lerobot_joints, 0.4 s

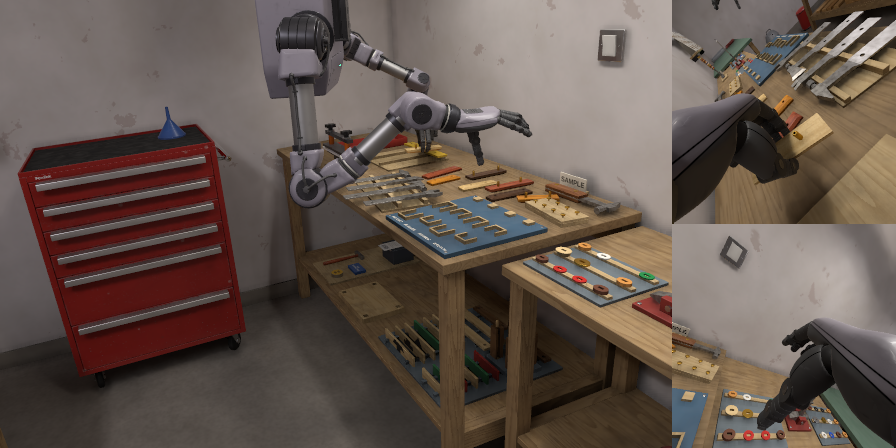R joints -5 12 136 18 -59 3, 494 -250 276, 53 18 -83, 82 13 56, 96, tips 15 -12 123, 26 105 124, 5 106 125, -16 106 122, -40 102 103. L joints -29 79 94 120 -55 -93, 306 514 88, 1 0 -100, -28 96 0, 32, tips 15 -24 124, 23 -71 125, 5 -70 125, -12 -42 56, -27 -39 52. Torso joints 600. Base. Camera 326 -1552 606, -17 92 -36, 99 15 -8
{"right_j1.pos": -5.0, "right_j2.pos": 11.9, "right_j3.pos": 136.1, "right_j4.pos": 18.2, "right_j5.pos": -58.9, "right_j6.pos": 2.5, "right_grip.pos": 100, "right_thumb_x.pos": 15.0, "right_thumb_y.pos": -12.0, "right_thumb_z.pos": 123.1, "right_index_x.pos": 25.9, "right_index_y.pos": 105.4, "right_index_z.pos": 124.4, "right_middle_x.pos": 5.0, "right_middle_y.pos": 106.3, "right_middle_z.pos": 125.3, "right_ring_x.pos": -16.1, "right_ring_y.pos": 106.2, "right_ring_z.pos": 121.7, "right_little_x.pos": -39.7, "right_little_y.pos": 102.0, "right_little_z.pos": 103.2, "left_j1.pos": -29.0, "left_j2.pos": 79.5, "left_j3.pos": 93.8, "left_j4.pos": 120.4, "left_j5.pos": -55.4, "left_j6.pos": -92.8, "left_grip.pos": 33, "left_thumb_x.pos": 15.3, "left_thumb_y.pos": -23.6, "left_thumb_z.pos": 124.1, "left_index_x.pos": 22.6, "left_index_y.pos": -70.7, "left_index_z.pos": 125.0, "left_middle_x.pos": 5.0, "left_middle_y.pos": -70.2, "left_middle_z.pos": 125.0, "left_ring_x.pos": -11.6, "left_ring_y.pos": -41.5, "left_ring_z.pos": 56.3, "left_little_x.pos": -27.4, "left_little_y.pos": -38.7, "left_little_z.pos": 52.3, "t1.pos": 600.1, "forward.pos": 0.0, "left.pos": 0.0, "turn_left.pos": 0.0}

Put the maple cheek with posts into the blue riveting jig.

{"right_j1.pos": -5.1, "right_j2.pos": 12.3, "right_j3.pos": 136.1, "right_j4.pos": 18.2, "right_j5.pos": -58.8, "right_j6.pos": 2.8, "right_grip.pos": 100, "right_thumb_x.pos": 15.0, "right_thumb_y.pos": -12.0, "right_thumb_z.pos": 123.1, "right_index_x.pos": 25.9, "right_index_y.pos": 105.4, "right_index_z.pos": 124.4, "right_middle_x.pos": 5.0, "right_middle_y.pos": 106.3, "right_middle_z.pos": 125.3, "right_ring_x.pos": -16.1, "right_ring_y.pos": 106.2, "right_ring_z.pos": 121.8, "right_little_x.pos": -39.7, "right_little_y.pos": 102.0, "right_little_z.pos": 103.2, "left_j1.pos": -29.2, "left_j2.pos": 79.5, "left_j3.pos": 94.0, "left_j4.pos": 120.4, "left_j5.pos": -55.2, "left_j6.pos": -92.7, "left_grip.pos": 18, "left_thumb_x.pos": 16.1, "left_thumb_y.pos": -32.4, "left_thumb_z.pos": 122.2, "left_index_x.pos": 22.7, "left_index_y.pos": -66.6, "left_index_z.pos": 124.2, "left_middle_x.pos": 5.0, "left_middle_y.pos": -65.0, "left_middle_z.pos": 123.1, "left_ring_x.pos": -11.6, "left_ring_y.pos": -42.3, "left_ring_z.pos": 55.8, "left_little_x.pos": -27.5, "left_little_y.pos": -40.2, "left_little_z.pos": 50.9, "t1.pos": 600.1, "forward.pos": -5.0, "left.pos": -37.5, "turn_left.pos": -4.9}
